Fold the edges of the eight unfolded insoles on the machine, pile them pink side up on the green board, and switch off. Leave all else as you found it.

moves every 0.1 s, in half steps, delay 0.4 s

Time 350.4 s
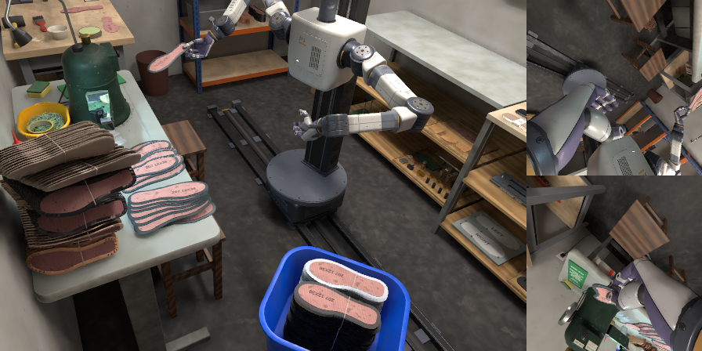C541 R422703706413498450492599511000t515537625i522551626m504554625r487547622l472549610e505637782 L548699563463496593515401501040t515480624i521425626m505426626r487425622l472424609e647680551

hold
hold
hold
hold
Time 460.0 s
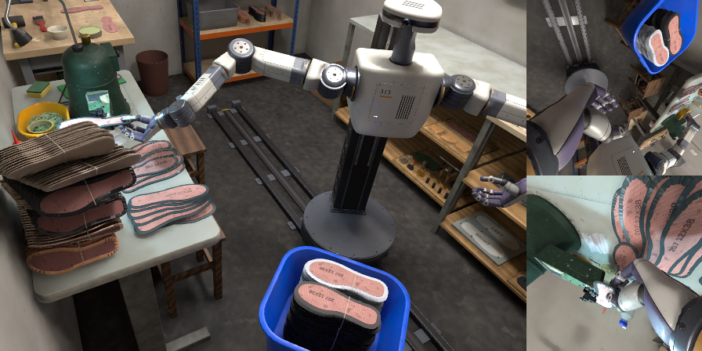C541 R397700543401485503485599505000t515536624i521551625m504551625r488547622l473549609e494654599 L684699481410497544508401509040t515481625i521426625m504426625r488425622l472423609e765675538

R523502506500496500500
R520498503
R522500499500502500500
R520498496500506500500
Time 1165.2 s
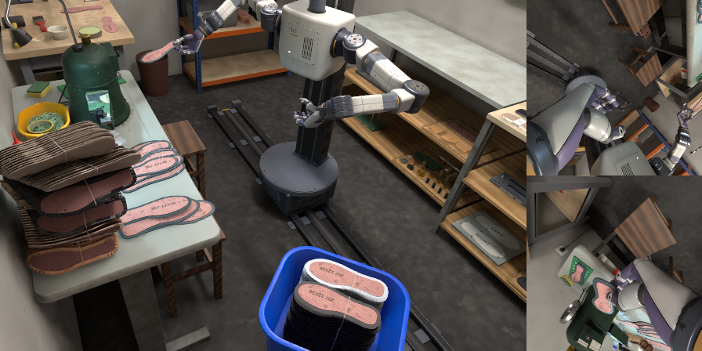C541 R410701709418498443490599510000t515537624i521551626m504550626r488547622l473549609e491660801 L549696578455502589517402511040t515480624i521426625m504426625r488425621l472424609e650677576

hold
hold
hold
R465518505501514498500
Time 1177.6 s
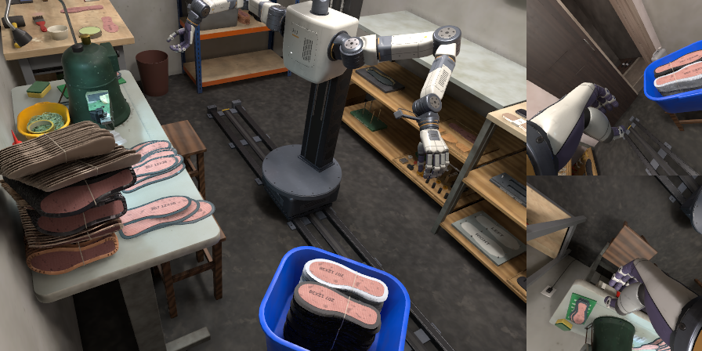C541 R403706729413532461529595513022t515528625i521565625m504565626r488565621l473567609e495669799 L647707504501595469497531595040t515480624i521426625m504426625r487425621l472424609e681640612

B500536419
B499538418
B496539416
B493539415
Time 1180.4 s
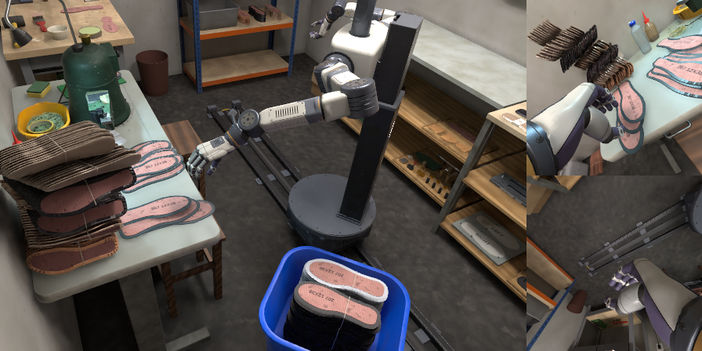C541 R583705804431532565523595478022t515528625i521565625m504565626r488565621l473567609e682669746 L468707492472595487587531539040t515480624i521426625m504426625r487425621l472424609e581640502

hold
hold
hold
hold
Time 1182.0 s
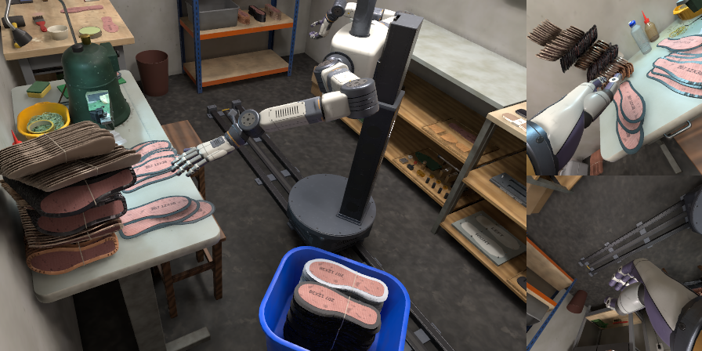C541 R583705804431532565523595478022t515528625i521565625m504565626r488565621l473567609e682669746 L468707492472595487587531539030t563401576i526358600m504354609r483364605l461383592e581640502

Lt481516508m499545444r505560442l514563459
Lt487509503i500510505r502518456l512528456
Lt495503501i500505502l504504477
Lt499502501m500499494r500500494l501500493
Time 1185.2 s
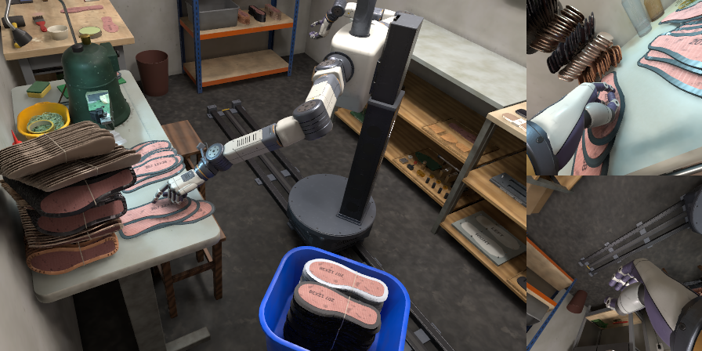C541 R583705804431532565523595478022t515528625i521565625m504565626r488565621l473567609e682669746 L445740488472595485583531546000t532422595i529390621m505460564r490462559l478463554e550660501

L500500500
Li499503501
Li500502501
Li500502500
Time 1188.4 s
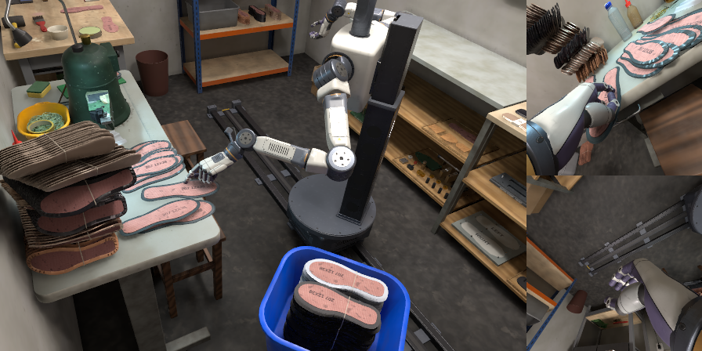C541 R583705804431532565523595478022t515528625i521565625m504565626r488565621l473567609e682670746 L466741515473595485583531546000t532422595i529390621m505460564r490462559l478463554e580705508

hold
hold
hold
hold
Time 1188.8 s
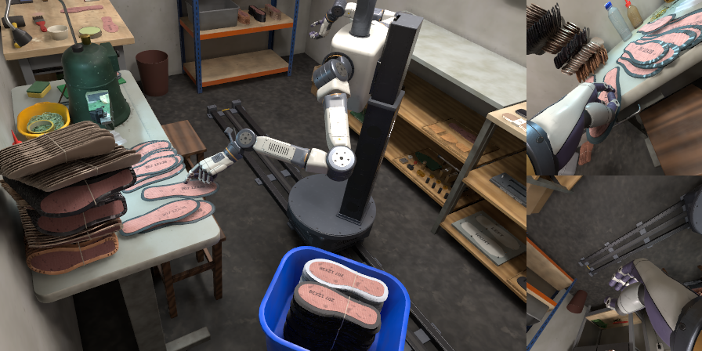C541 R583705804431532565523595478022t515528625i521565625m504565626r488565621l473567609e682670746 L466741515472595485583531546000t532422595i529390621m505460564r490462559l478463554e580705508

hold
hold
hold
hold
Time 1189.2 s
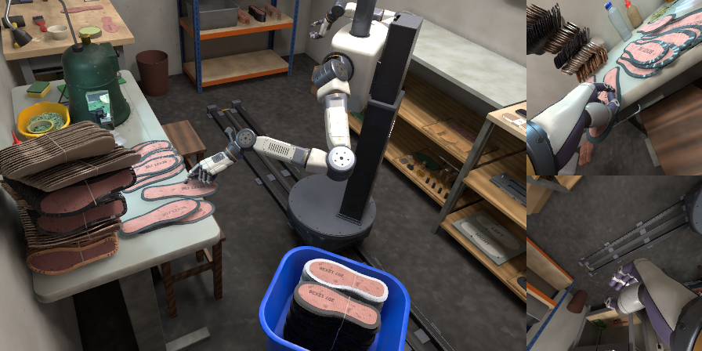C541 R583705804431532565523595478022t515528625i521565625m504565626r488565621l473567609e682670746 L466741515472595485583531546000t532422595i529390621m505460564r490462559l478463554e580705508

hold
hold
hold
hold
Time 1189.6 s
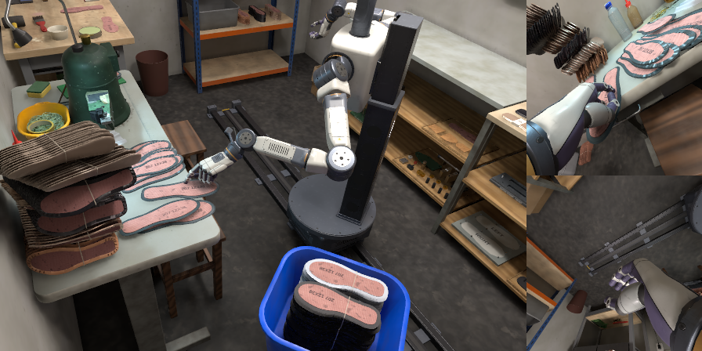C541 R583705804431532565523595478022t515528625i521565625m504565626r488565621l473567609e682670746 L466741515472595485583531546000t532422595i529390621m505460564r490462559l478463554e580705508

hold
hold
hold
hold
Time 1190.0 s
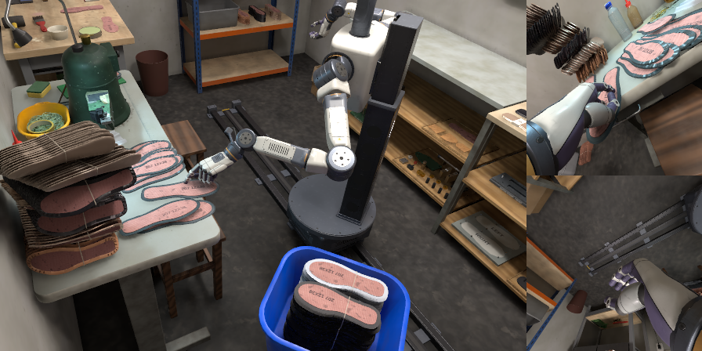C541 R583705804431532565523595478022t515528625i521565625m504565626r488565621l473567609e682670746 L466741515472595485583531546000t532422595i529390621m505460564r490462559l478463554e580705508

hold
hold
hold
hold
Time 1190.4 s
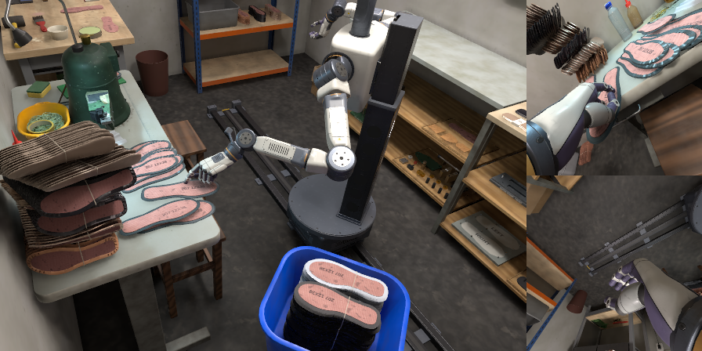C541 R583705804431532565523595478022t515528625i521565625m504565626r488565621l473567609e682670746 L466741515472595485583531546000t532422595i529390621m505460564r490462559l478463554e580705508

hold
hold
hold
hold
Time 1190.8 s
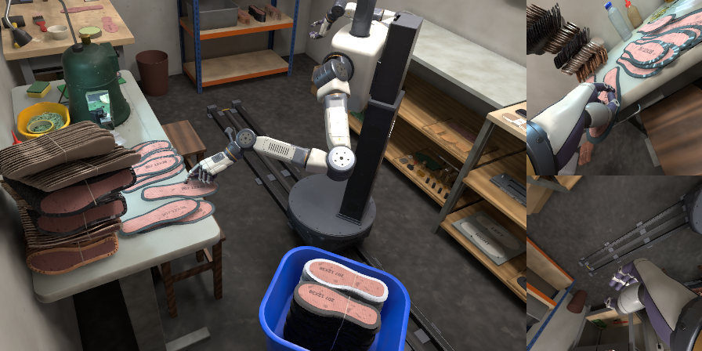C541 R583705804431532565523595478022t515528625i521565625m504565626r488565621l473567609e682670746 L466741515472595485583531546000t532422595i529390621m505460564r490462559l478463554e580705508

hold
Li500499500
Lt500502503i499500500m500500501
Lt499517517i497502501m500501514r500503505l501501501
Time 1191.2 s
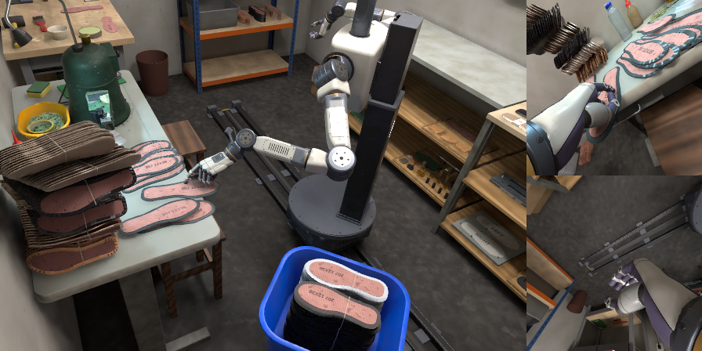C541 R583705804431532565523595478022t515528625i521565625m504565626r488565621l473567609e682670746 L466741515472595485583531546000t532422595i529390621m505460564r490462559l478463554e580705508

Lt494544530i496505503m500487544r500501529l502505514
Lt489568527i496504503m499453557r497469559l499491543
Lt489567516i495505503m499442543r498441555l493456552
Lt491555506i497502501m499454516r498432529l492433532
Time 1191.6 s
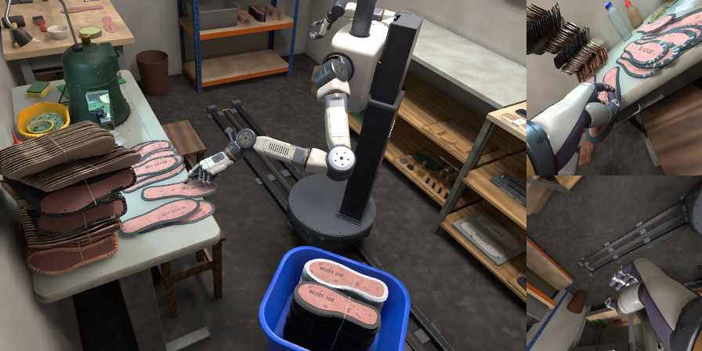C541 R583705804431532565523595478022t515528625i521565625m504565626r488565621l473567609e682670746 L466741515473595485583531546000t532423597i528389621m505460565r490462559l478463555e580705508

Lt491532495i497503501m499473504l495443503
Li497503501m500475501r500477498l499472493
Li499501500m500483499r500493499l501490495
Lt499503499m500487499r500498500
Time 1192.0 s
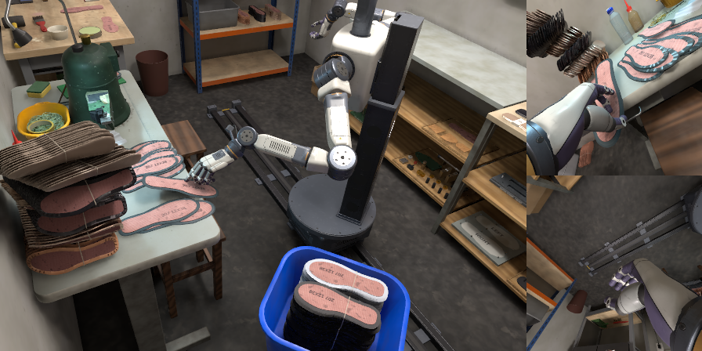C541 R583706805431532565523595478022t515528625i521565625m504565626r488565621l473567609e682670746 L466738516471594485583533545057t524480628i524391623m505426622r488437618l477454600e580705508

L497490509512492502500t500484502i500514502m500513502r500512500l500507503e491488495
L489448532531476513500t500482502i500518502m500518502r500513500l500511505e478470484
L479412554550460526500t500485501i500516501m500516501r500511500l500512504e463480489
L471394572559450537500t500490500i500511500m500512500r500511500l500513502e446480490
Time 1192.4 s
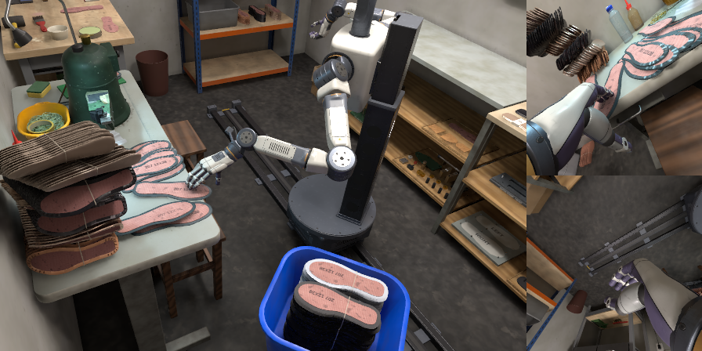C541 R583706804431532565523595478022t515528625i521565625m504565626r488565621l473567609e682670746 L466740515471595484583533545096t515511623i521394624m504391624r488392622l472397603e580705508

L470406579564444541500t500488500i500512500m500512500r500512500l499510500e434470488
L473428584568442541500t500488500i500512500m500512500r500511500l499507499e428450481
L479454579571442540500t500491500i500506500m500512500r500512500l500501499e427444485
L486478571571442540500t500498500i500505500m500511500r500505500l500502500e427436490
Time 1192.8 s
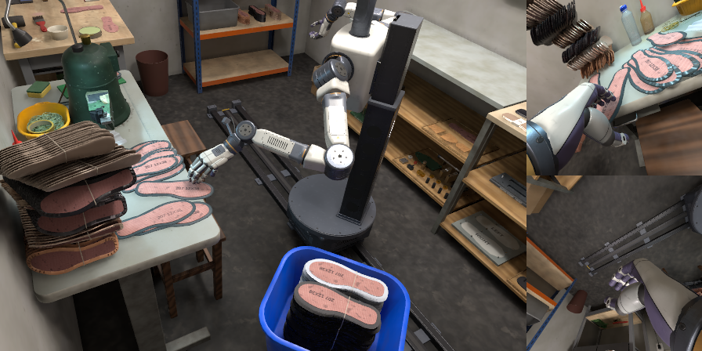C541 R583705804431532565523595478022t515528625i521565625m504565626r488565621l473567609e682670746 L463729523462592500569528567072t515494625i521411625m504405625r488406622l473413610e574702506

L495498557570440537500t500498500m500505500r500505500e431430491
L503512546568438536500t500500499i500501500m500500499r500503500l500502500e432428495
L509524529566436536500t500499500i500501500m500501500e431428504
L516534514566432536500t500496500i500503500m500502500e433428509
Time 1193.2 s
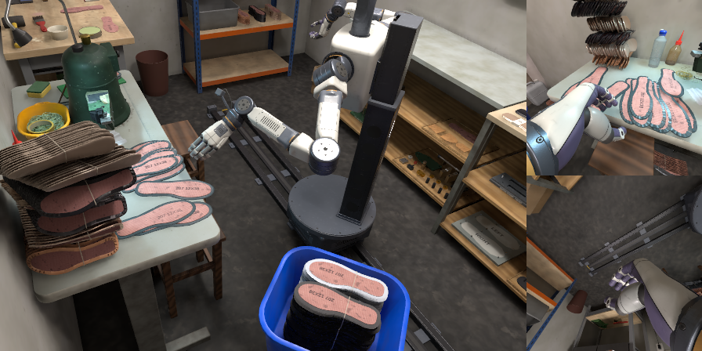C541 R583705804431532565523595478022t515528625i521565625m504565626r488565621l473567609e682670746 L458716538437575517535508593047t515482625i521423625m504419625r488419622l472421609e563694504

L523540500563428537500t501490499i500506499m500504500e436436514
L528546486557426537500t500500499i500499500m500501500e441452518
L535550474554424540500t500503500i500498500e447466520
L539552461549422541500e461478516
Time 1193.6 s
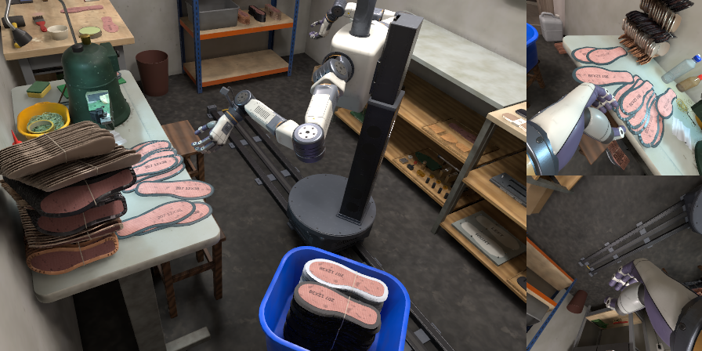C541 R583705804431532565523595478022t515528625i521565625m504565626r488565621l473567609e682670746 L457716547413548514498468595042t515481624i521425626m504424625r488425622l472423609e549680503

L545552450546420544500i500499500e470488513
L550552441542418544500
L550550435535418546500
L551550427529416550500
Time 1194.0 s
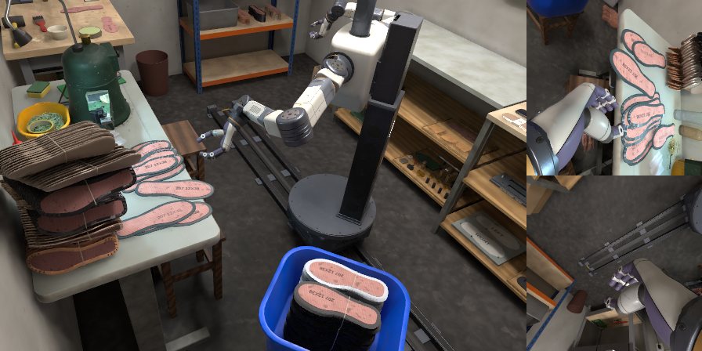C541 R583705804431532565523595478022t515528625i521565625m504565626r488565621l473567609e682670746 L462724544404523482470430565037t515478624i521427625m504426625r488425622l472423609e537670506

L545542433522428546500
L525524460512458525500
hold
hold
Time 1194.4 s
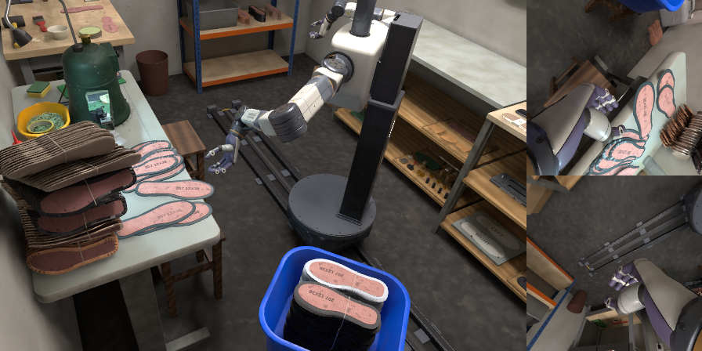C541 R583705804431532565523595478022t515528625i521565625m504565626r488565621l473567609e682669746 L473735529427506432474405520039t515480624i521426625m504426625r488425622l472423609e532668509

hold
hold
hold
hold
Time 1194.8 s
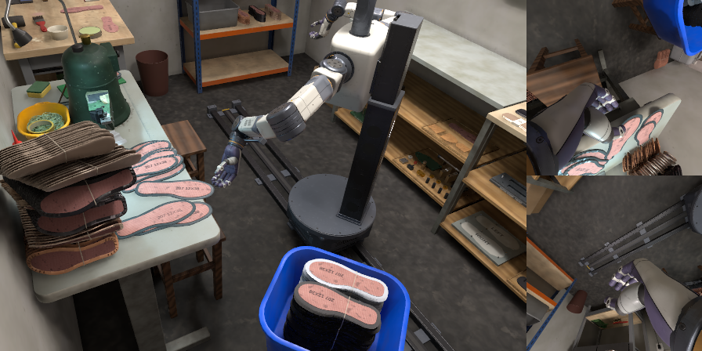C541 R583705804431532565523595478022t515528625i521565625m504565626r488565621l473567609e682669746 L479739521447501415486401507039t515480624i521426625m504426625r488425622l472423609e532668509

hold
hold
hold
hold
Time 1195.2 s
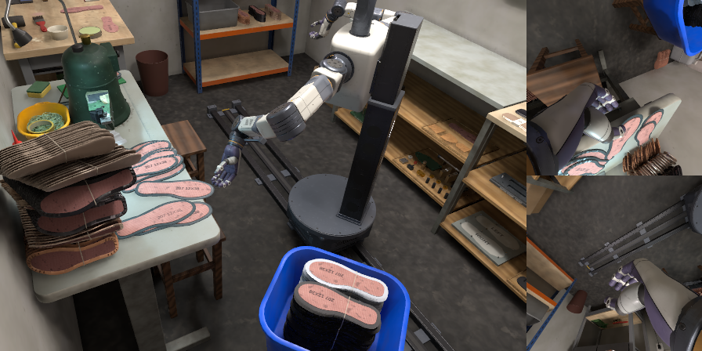C541 R583705804431532565523595478022t515528625i521565625m504565626r488565621l473567609e682669746 L479739521447502415486401507039t515480624i521426625m504426625r488425622l472423609e532668509

hold
hold
hold
hold
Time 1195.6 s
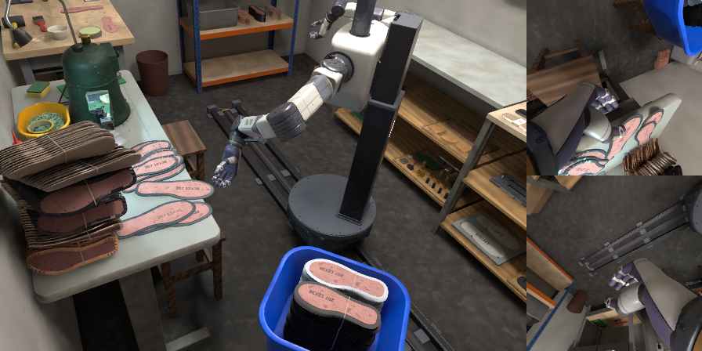C541 R583705804431532565523595478022t515528625i521565625m504565626r488565621l473567609e682669746 L479739521447502415486401507039t515480624i521426625m504426625r488425622l472423609e532668509

hold
hold
hold
hold
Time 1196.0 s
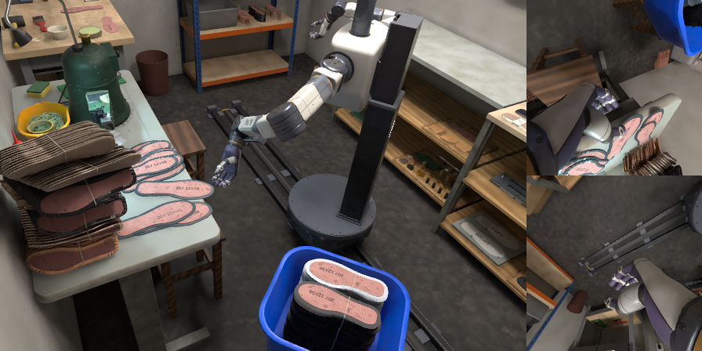C541 R583705804431532565523595478022t515528625i521565625m504565626r488565621l473567609e682669746 L479739521447502415486401507039t515480624i521426625m504426625r488425622l472423609e532668509

hold
hold
hold
hold
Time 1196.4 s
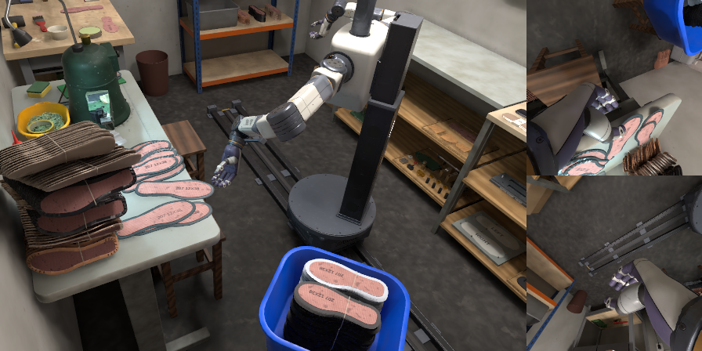C541 R583705804431532565523595478022t515528625i521565625m504565626r488565621l473567609e682669746 L479739521447502415486401507039t515480624i521426625m504426625r488425622l472423609e532668509

hold
hold
hold
hold
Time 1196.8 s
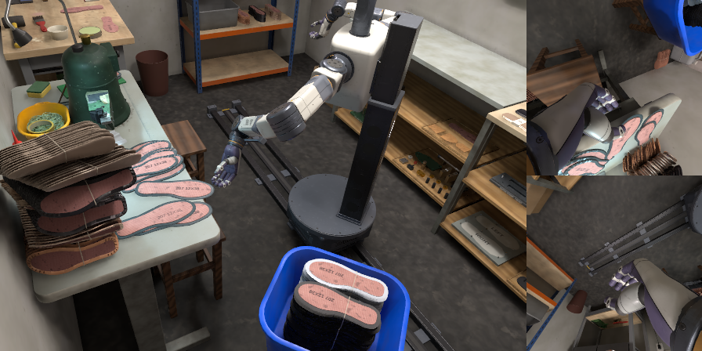C541 R583705804431532565523595478022t515528625i521565625m504565626r488565621l473567609e682669746 L479739521447502415486401507039t515480624i521426625m504426625r488425622l472423609e532668509

hold
hold
hold
L485498476504514499500t500495500i500505500m500505500r500506500l500505500
